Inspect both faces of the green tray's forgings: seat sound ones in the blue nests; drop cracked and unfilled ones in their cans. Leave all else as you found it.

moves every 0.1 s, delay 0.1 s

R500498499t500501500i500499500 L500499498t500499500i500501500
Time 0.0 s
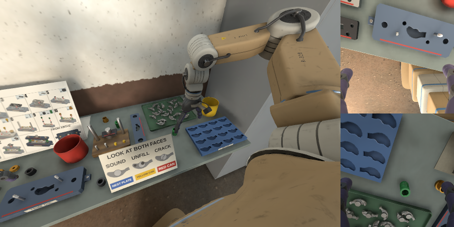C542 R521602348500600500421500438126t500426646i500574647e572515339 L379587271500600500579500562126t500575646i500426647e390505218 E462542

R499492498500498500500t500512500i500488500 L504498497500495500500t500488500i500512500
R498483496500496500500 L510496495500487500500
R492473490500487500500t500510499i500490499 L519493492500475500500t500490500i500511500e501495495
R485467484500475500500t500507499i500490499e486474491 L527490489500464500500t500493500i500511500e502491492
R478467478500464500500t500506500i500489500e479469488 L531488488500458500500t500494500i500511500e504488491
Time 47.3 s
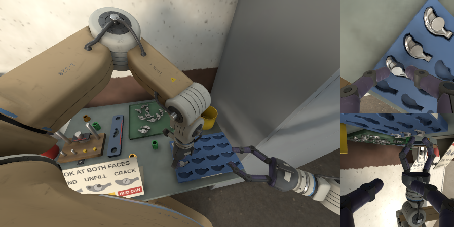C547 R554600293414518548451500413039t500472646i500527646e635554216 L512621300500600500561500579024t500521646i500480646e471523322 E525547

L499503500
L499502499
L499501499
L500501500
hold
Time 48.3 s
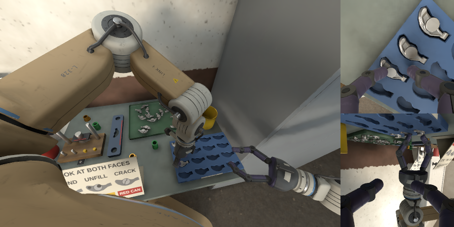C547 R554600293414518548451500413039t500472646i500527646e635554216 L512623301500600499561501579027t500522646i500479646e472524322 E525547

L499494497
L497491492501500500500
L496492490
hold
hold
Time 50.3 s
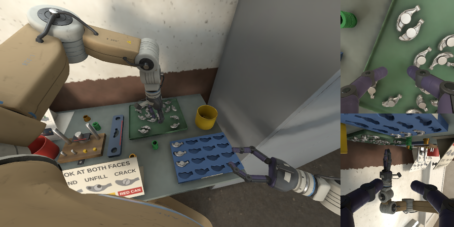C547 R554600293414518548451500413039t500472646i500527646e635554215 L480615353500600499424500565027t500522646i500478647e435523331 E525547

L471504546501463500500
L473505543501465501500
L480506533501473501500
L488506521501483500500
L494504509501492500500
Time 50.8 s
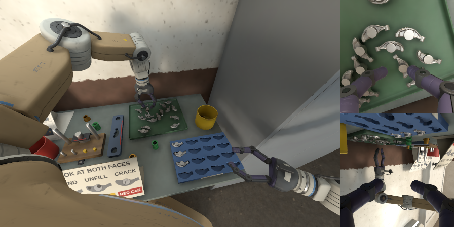C547 R554600293414518548451500413039t500472646i500527646e635554215 L467618375500600499400500510027t500522646i500478647e438530332 E525547

L498501502
L500499498501500500500
L500499498
hold
hold
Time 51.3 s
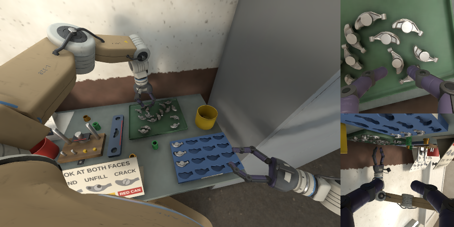C547 R554600293414518548451500413039t500472646i500527646e635554215 L466619376500600500400500507027t500522646i500478647e438531332 E525547

hold
hold
L500499498
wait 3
L498506498
L498514498500501500500
L498516499
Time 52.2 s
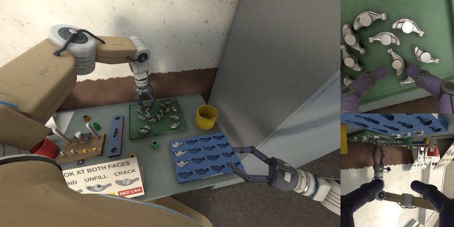C547 R554600293414518548451500413039t500472646i500527646e635554215 L466623376500600500400500508027t500522646i500478647e438532333 E525547

L499514498
L499510498
L499507498t500495500i500505500
L499504499
Lt500495500i500505500
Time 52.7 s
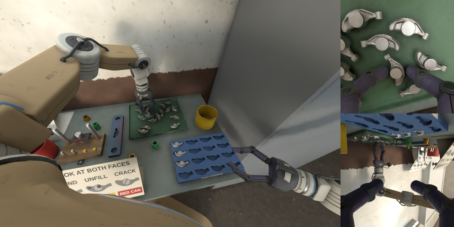C547 R554600293414518548451500413039t500472646i500527646e635554215 L466627376500600500400500508021t500519646i500481647e439536333 E525547

L499500499t500495500i500506500
Lt500498499i500504498
Lt500494497i500510496
Lt500490496i500516493
L500498498t500489496
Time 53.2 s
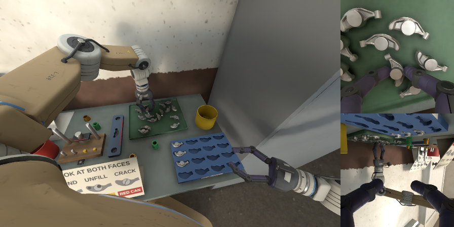C547 R554600293414518548451500413039t500472646i500527646e635554215 L466628376500600500400500508016t500517646i500484646e439536333 E525547

L500490498i500516494
L500481497500501500500
L501477494500505499500
L504477490499512497500
L509478482498524494500
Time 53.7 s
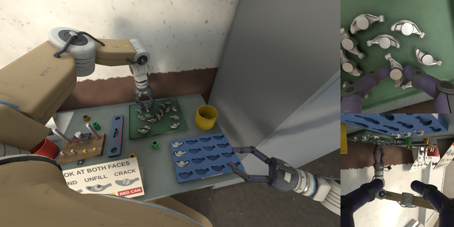C547 R554600293414518548451500413039t500472646i500527646e635554215 L467620374502600499401502516016t500516646i500484646e436531332 E525547

L514479475498534491500e482483497
L516481470499541489500e481484496
L517482468500544487500e481486495
L518483467501545486500
L519483467503546485500
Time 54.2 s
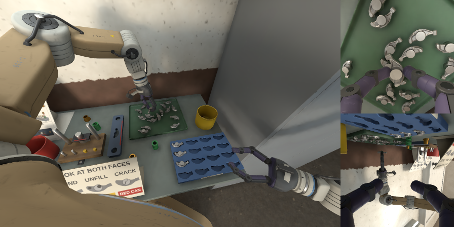C547 R554600293414518548451500413039t500472646i500527646e635554215 L476610360518598492438518577016t500516646i500484646e425523330 E525547

L519484468505545484500
L518485468507544483500
L518486467509543482500
L518487468510542482500e486496495
L519487468512542481500
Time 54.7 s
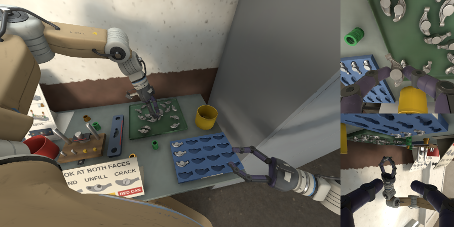C547 R554600293414518548451500413039t500472646i500527646e635554215 L487603343537591484515511598016t500516646i500484646e415521327 E525547

L519486467514542480500
L518487468515540480500
L519487467517540478500
L519487467518539477500
L519488468519537477500
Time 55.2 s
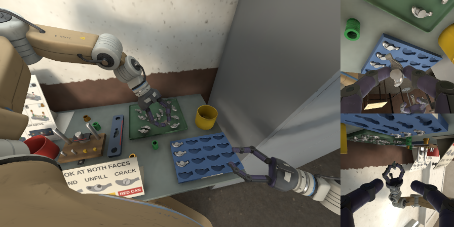C547 R554600293414518548451500413039t500472646i500527646e635554215 L497597327554581476573470561016t500516646i500484646e409522325 E525547

L518489470520534478500
L516490472519530480500e498503500
L512492477515523484500
L508494485510515488500
L504496492506508493500
